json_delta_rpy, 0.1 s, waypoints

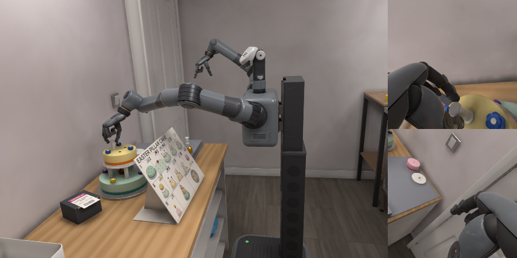R 462 -529 435, -1 0 -100, 90 43 -1, 71, tips 17 -13 122, 29 104 124, 6 43 75, -13 40 66. L 726 311 245, 3 11 -99, -75 -65 -9, 11, tips 16 -28 123, 25 -66 125, 6 -45 64, -14 -42 57. Base. Camera -22 1496 671, 26 -92 -29, -96 -25 -8

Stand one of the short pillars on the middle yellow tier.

{"right": {"position": {"x": -1.2, "y": -0.7, "z": 0.3}, "rotation": {"roll": 0.1, "pitch": 0.0, "yaw": -0.1}, "grip": 0.73, "thumb": {"thumb_x": -0.4, "thumb_y": 0.7, "thumb_z": 0.5}, "index": {"index_x": 0.6, "index_y": 0.9, "index_z": 0.0}, "middle": {"middle_x": 0.0, "middle_y": 0.0, "middle_z": 0.1}, "ring": {"ring_x": -0.2, "ring_y": -0.1, "ring_z": -1.3}}, "left": {"position": {"x": -7.2, "y": -12.2, "z": 30.0}, "rotation": {"roll": -0.2, "pitch": 0.4, "yaw": 0.0}, "grip": 0.22, "thumb": {"thumb_x": 0.7, "thumb_y": 7.1, "thumb_z": -0.1}, "index": {"index_x": 0.3, "index_y": -5.3, "index_z": 0.0}, "middle": {"middle_x": 0.0, "middle_y": 0.5, "middle_z": 8.5}, "ring": {"ring_x": 0.1, "ring_y": 2.2, "ring_z": 8.3}}}
